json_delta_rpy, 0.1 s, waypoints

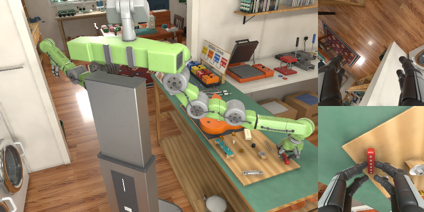R 281 -732 44, 32 11 -94, -32 95 0, 15, tips 19 -15 147, 18 16 147, -18 14 147, -18 -14 147. L 332 789 306, 49 23 -84, -87 19 -45, 126, tips 18 74 147, 18 -74 147, -18 -74 147, -18 74 147. Base. Camera -853 -570 966, 76 38 -52, 42 -91 -5

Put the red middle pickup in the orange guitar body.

{"right": {"position": {"x": 0.1, "y": 0.0, "z": -0.3}, "rotation": {"roll": -0.1, "pitch": 0.0, "yaw": -0.1}, "grip": 0.11, "thumb": {"thumb_x": 0.0, "thumb_y": -1.5, "thumb_z": -0.3}, "index": {"index_x": 0.0, "index_y": -0.7, "index_z": -0.3}, "middle": {"middle_x": 0.0, "middle_y": -3.6, "middle_z": 0.0}, "ring": {"ring_x": 0.0, "ring_y": 3.6, "ring_z": 0.0}}, "left": {"position": {"x": 0.0, "y": 0.1, "z": -0.1}, "rotation": {"roll": -0.1, "pitch": 0.0, "yaw": 0.0}}, "base": {"forward": 0.1, "left": 0.1, "turn_left": 0.0}}
